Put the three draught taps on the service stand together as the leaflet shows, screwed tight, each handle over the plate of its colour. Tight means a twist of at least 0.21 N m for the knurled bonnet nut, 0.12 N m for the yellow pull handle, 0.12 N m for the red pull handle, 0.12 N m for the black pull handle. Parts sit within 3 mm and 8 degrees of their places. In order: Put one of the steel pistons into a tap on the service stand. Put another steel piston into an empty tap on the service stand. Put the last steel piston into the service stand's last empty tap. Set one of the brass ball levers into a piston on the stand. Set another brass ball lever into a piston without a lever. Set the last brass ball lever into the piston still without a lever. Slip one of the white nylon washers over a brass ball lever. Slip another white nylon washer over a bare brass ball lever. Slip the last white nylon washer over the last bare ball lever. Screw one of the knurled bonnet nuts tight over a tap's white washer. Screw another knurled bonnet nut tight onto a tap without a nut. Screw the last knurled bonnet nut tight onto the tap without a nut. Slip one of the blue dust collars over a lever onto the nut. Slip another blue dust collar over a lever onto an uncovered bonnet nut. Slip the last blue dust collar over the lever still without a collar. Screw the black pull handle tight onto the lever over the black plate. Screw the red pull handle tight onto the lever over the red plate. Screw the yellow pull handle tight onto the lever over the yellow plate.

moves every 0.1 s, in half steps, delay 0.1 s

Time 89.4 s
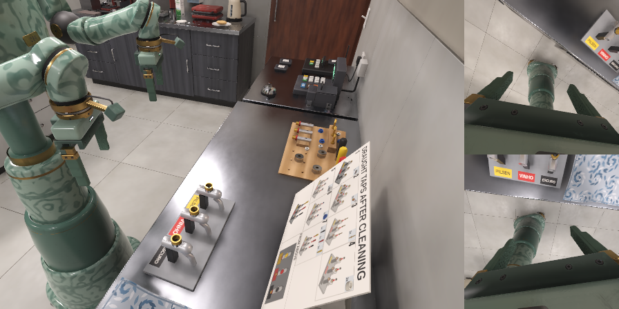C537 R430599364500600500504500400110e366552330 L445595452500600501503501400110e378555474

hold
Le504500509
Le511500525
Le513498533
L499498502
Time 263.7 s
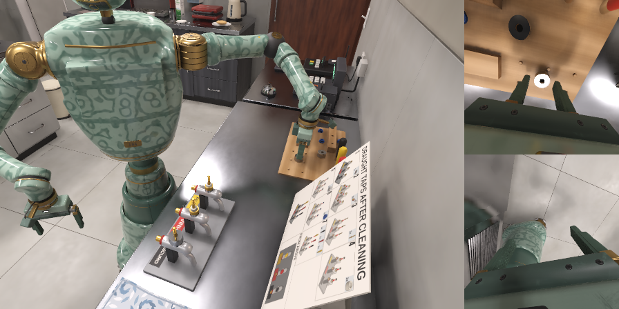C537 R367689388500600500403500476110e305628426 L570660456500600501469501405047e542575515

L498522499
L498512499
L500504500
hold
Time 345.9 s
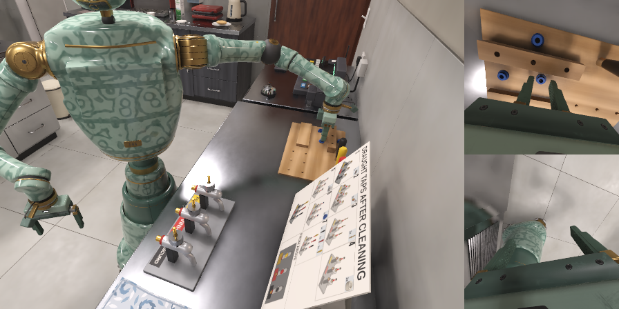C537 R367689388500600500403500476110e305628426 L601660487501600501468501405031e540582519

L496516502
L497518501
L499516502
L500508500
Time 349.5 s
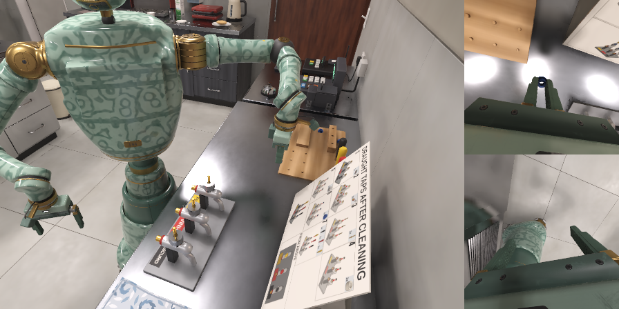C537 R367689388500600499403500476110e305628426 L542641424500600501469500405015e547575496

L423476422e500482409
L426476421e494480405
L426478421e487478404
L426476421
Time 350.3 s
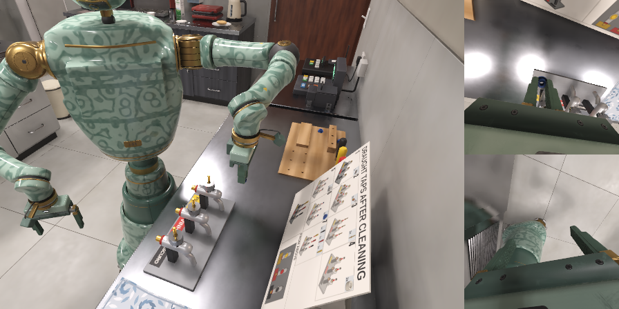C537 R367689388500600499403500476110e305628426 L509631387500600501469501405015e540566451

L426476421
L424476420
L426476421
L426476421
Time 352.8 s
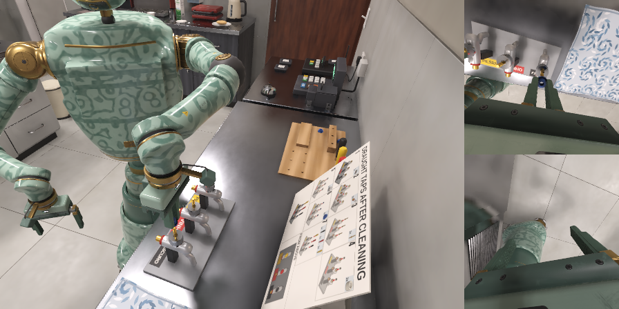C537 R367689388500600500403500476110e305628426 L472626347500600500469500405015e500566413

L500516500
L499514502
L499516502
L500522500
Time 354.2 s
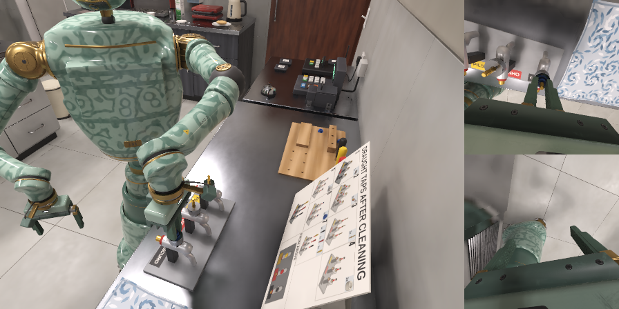C537 R367689388500600500403500476110e305628426 L472635347500600500469500405015e500571413

hold
hold
L502496501
L502480501
L504458505
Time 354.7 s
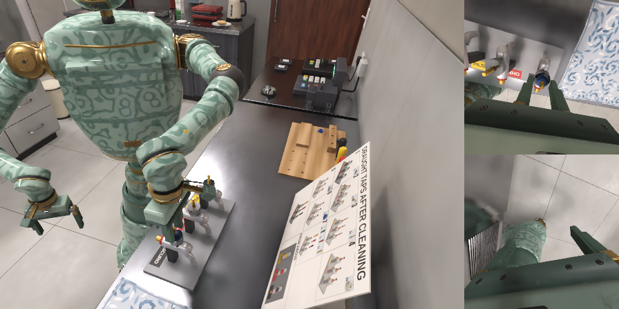C537 R367689388500600500403500476110e305628426 L472634347500600500469500405031e500570413

L521436519
L540428538499500497500
L564448557
L578478572499500497500
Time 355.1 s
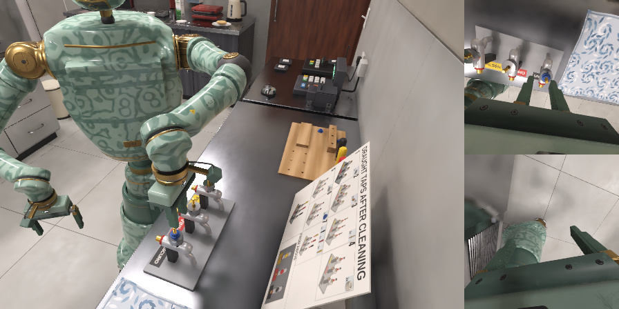C537 R367689388500600500403500476110e305628426 L476623351501600499468500405031e506563417

L586500579500500496500
L587510580
L586514579502500497500
L586514579500500496500
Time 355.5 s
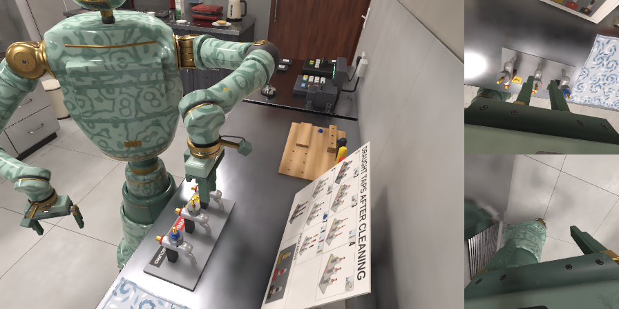C537 R367689388500600500403500476110e305628426 L493621367503600498468499405031e525561431

L586514579500500496500
L587514580500500496500
L587514580
L585514581500500496500
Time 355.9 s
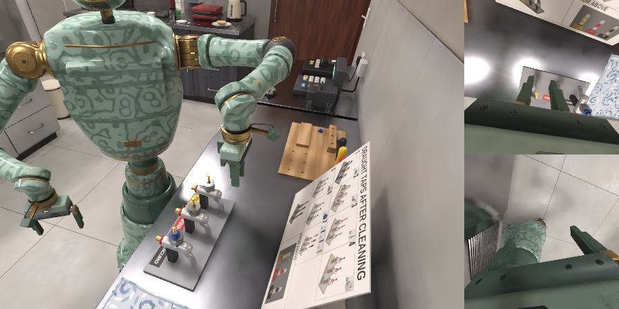C537 R367689388500600500403500476110e305628426 L513624385507600497468499405031e541564455

L585514581500498496500
L586512579500498496500
L587514580500500496500
L587514580500500496500
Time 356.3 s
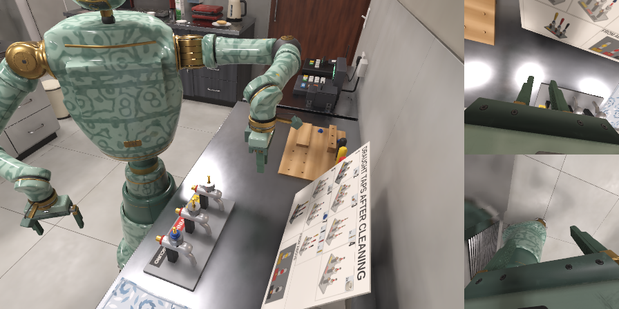C537 R367689388500600500403500476110e305628426 L531627402509599496469499405031e547569476

L586514579500500496500
L584512578500500496500
L584512578499500495500
L584514578499500495500
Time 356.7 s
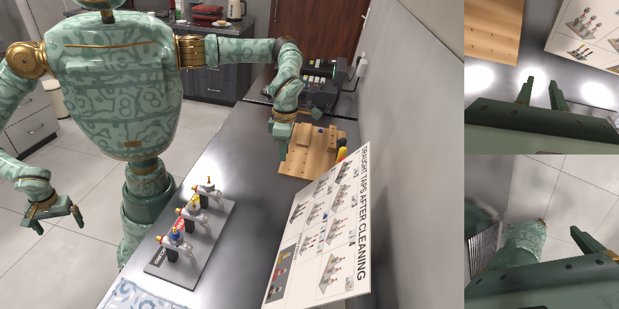C537 R367689388500600500403500476110e305628426 L549630419512599496469500405031e547574496

L584514578
L584512578500500496500e482524569
L584512578499500495500e478526564
L585512576499500495500e479524555
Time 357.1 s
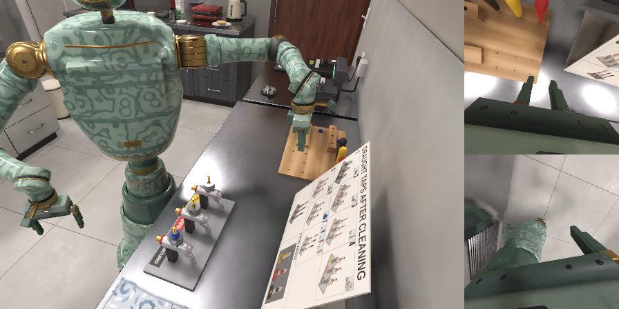C537 R367689388500600499403500476110e305629426 L565632434514599495468500405031e545577508

L585512576499498495500e480516549
L584514578499498495500e481518540
L584512578e483518532
L583510575499500495500e485518526
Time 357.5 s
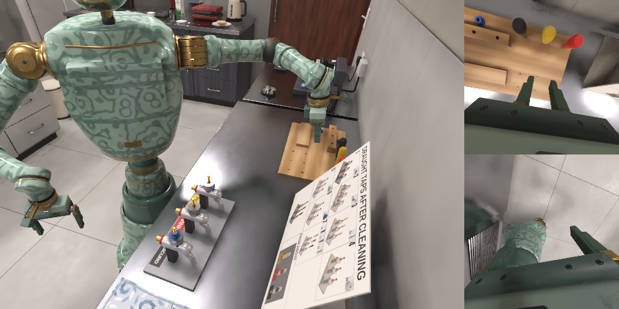C537 R367689388500600499403500476110e305628426 L585636453518598494469499405031e540582520

L584512578e490512517
L584512578499500495500e495510509
L585514576500500493500e495512504
L583520575500500493500e501512494
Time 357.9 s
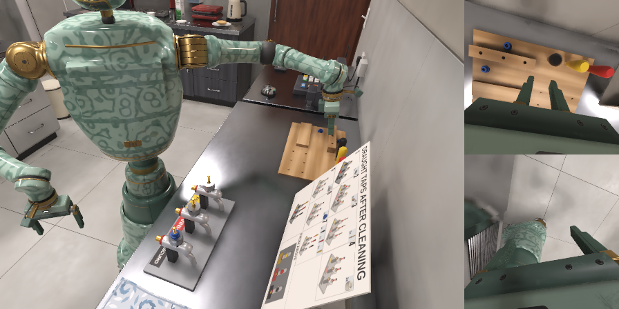C537 R367689388500600500403500476110e305628426 L602639469520598493468499405031e538585522

L579534570499498495500
L572550564499498495500
L554566546
L536574529500500496500
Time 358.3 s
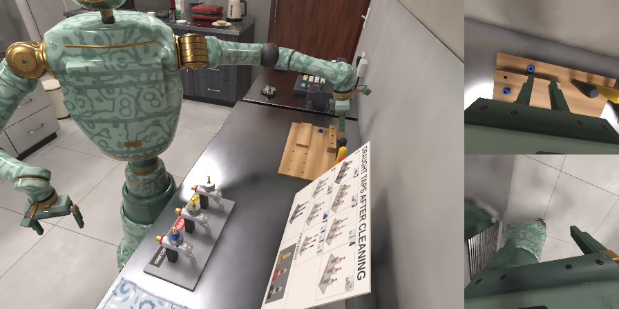C537 R367689388500600499403500476110e305628426 L616646483522597492469499405031e539586519

L518560513e507514476
L507540504
L503520499499500497500
hold
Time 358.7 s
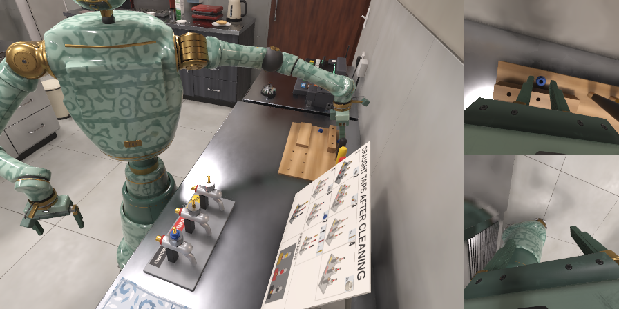C537 R367689388500600500403500476110e305628426 L621660487523597492469500405031e541588513

hold
hold
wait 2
L498498499
L497500498
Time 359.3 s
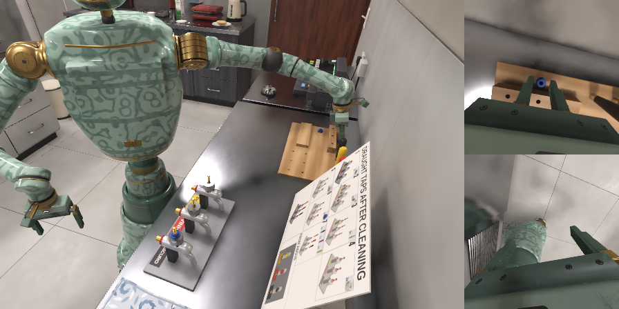C537 R367689388500600500403500476110e305628426 L621660487524597492469500405031e541588513

L498500499
hold
hold
L500506500
L500514500502500501500
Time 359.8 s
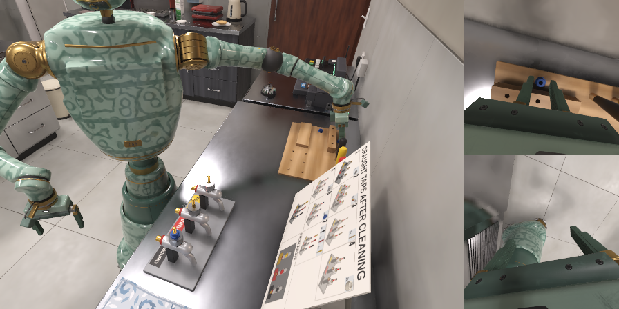C537 R367689388500600500403500476110e305628426 L621660486524597492469500405031e541588513

L500516500
L500514500
hold
hold
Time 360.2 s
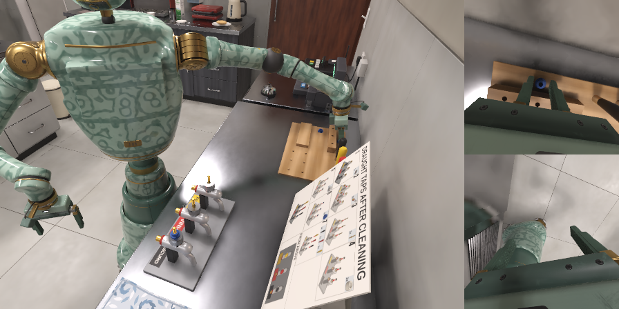C537 R367689388500600500403500476110e305628426 L621664486524597493469500405031e542589512

hold
L500500500500500500480
hold
hold
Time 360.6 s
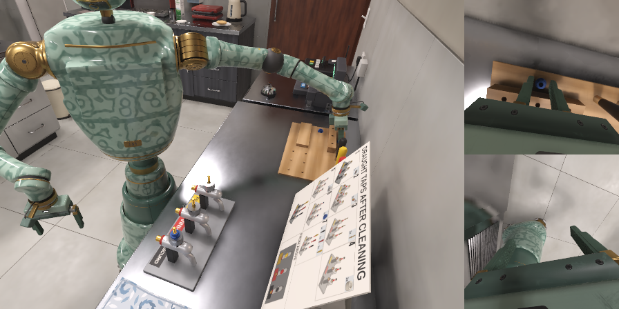C537 R367689388500600500403500476110e305628426 L621664486524597493469500405020e542589512

hold
L500494500
L500484500500500500494
L500478500
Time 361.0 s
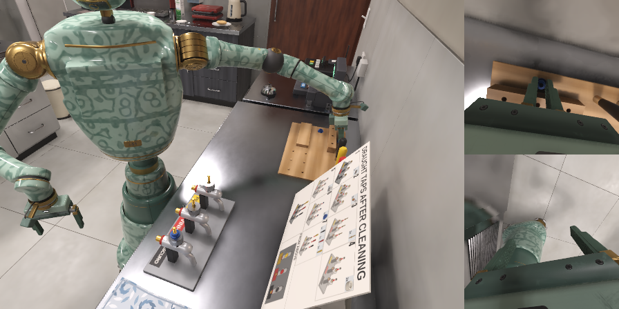C537 R367689388500600500403500476110e305628426 L621663486524597493469500405016e542588512

L497478501
L497482501
hold
hold
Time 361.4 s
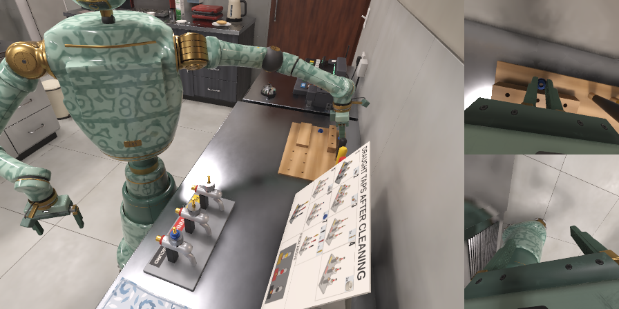C537 R367689388500600500403500476110e305628426 L620659486524597493469500405016e541587514

hold
hold
L497482498
L487466490
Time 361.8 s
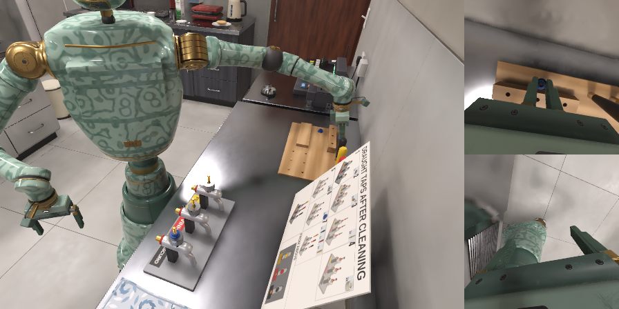C537 R367689388500600500403500476110e305628426 L620658486524597493469500405016e541587514

L464458471499502502500
L441456451
L425464439502502501500
L417476432e487500525
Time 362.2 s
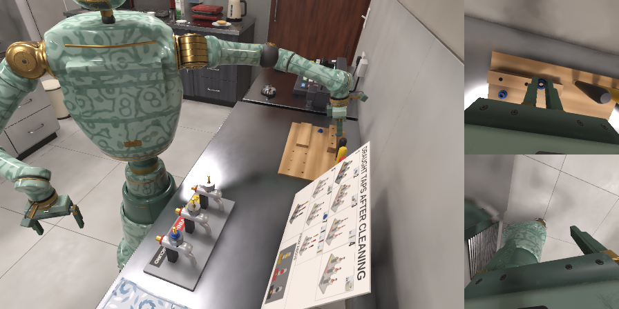C537 R367689388500600500403500476110e305628426 L612649479524597492468500405016e539586520

L415482431501502503500e491502515
L415482431e499492506
L415484431501502503500e504486498
L414484430e509488489
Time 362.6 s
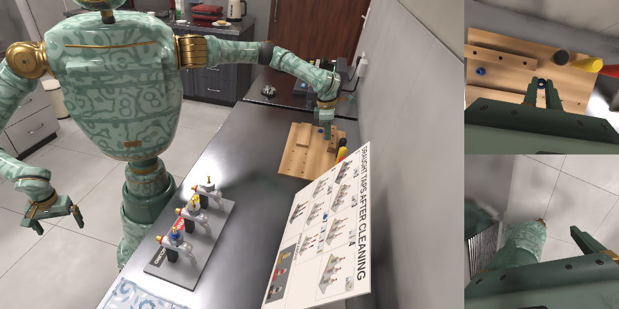C537 R367689388500600500403500476110e305629426 L593645463524597493467502406016e537585524

L414482430501502503500e511490481
L413482432e514488476
L414480430501502503500e519484465
L415484431502502504500
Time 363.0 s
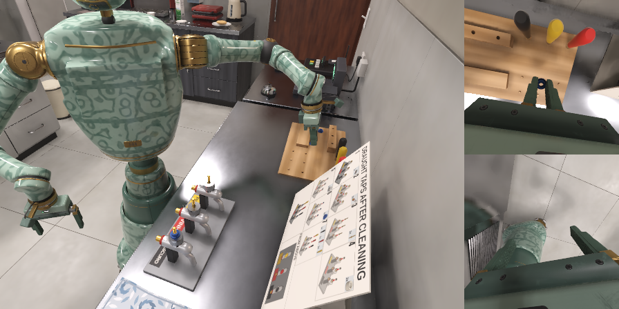C537 R367689388500600500403500476110e305628426 L577641450524597494466502406016e539583521

L416482429
L415482431501502503500
L413482432
L414482433501502503500
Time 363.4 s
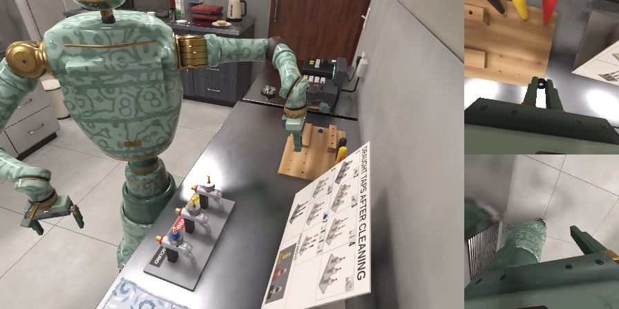C537 R367689388500600500403500476110e305628426 L557637433523597494465502406016e545577508

L415480431
L417480432502502501500
L417480432
L417480432500504500500
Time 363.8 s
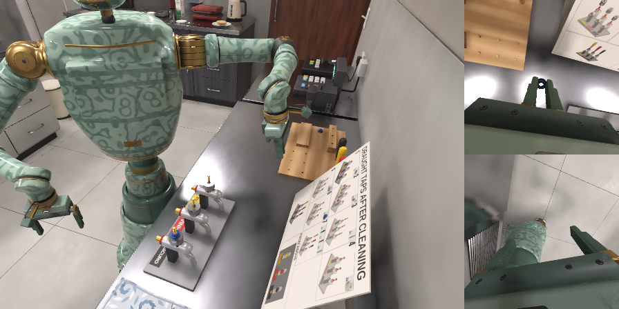C537 R367689388500600500403500476110e305628426 L540633418522597495464503407016e548573490

L417480432e497472403
L416482434501502503500e489468398
L417480432e483466399
L417480432
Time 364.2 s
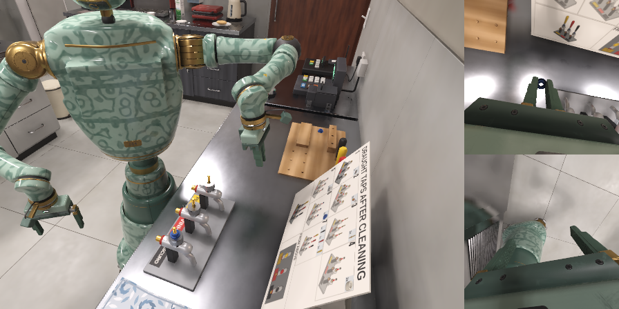C537 R367689388500600500403500476110e305628426 L524629405522598495463504407016e547568473

L417480432500502500500
L416480434
L417480432499502502500
L417480432499502502500
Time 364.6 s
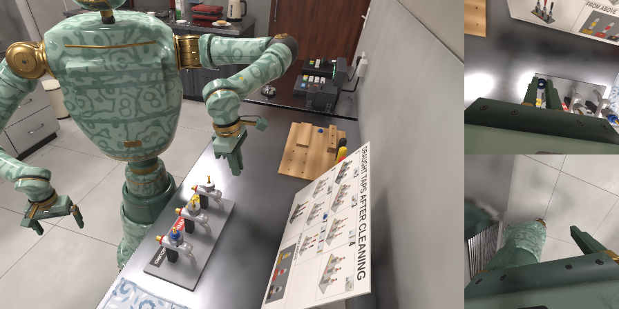C537 R367689388500600499403500476110e305628426 L505625388522598496462504408016e537560447

L417480432501504503500
L418480435
L423484438
L434492447
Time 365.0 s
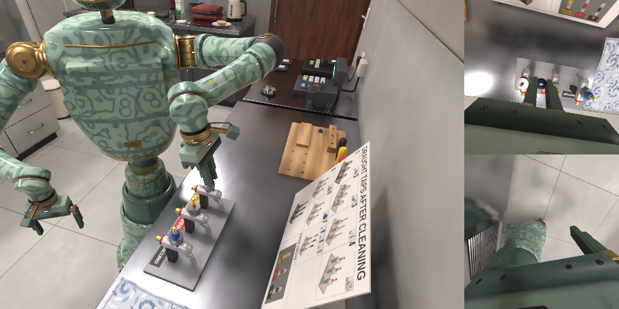C537 R367689388500600500403500476110e305628426 L488621374521598496461505408016e523557430

L456504464
L479514481
L495514492
L500506500500502500500
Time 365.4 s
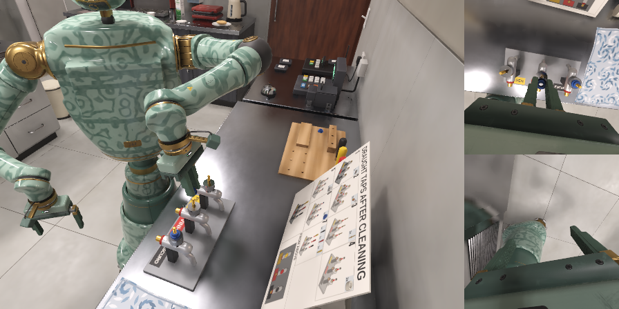C537 R367689388500600500403500476110e305628426 L482623369520598496460504408016e517557425

hold
hold
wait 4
L501498503
hold
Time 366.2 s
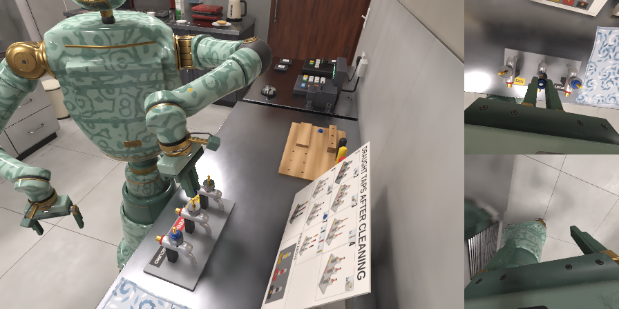C537 R367689388500600500403500476110e305628426 L482623369520598496460505409016e517558425

hold
L500500500
L500506500
L498516499
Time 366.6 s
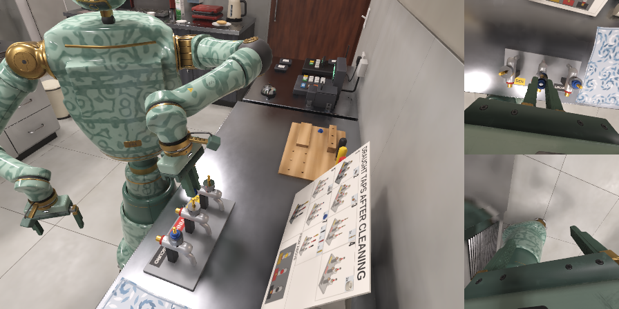C537 R367689388500600500403500476110e305628426 L482623369520598496460505409016e517558425

L498520499
L500520500
L499518502
L499516502
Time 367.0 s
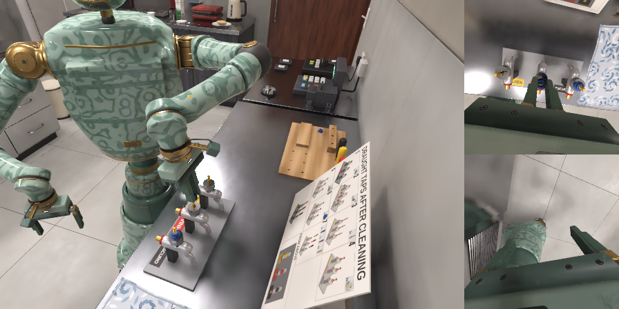C537 R367689388500600500403500476110e305628426 L482627369520598496460505409016e517560424

L499518502
L500526500
L502528501
L502522501
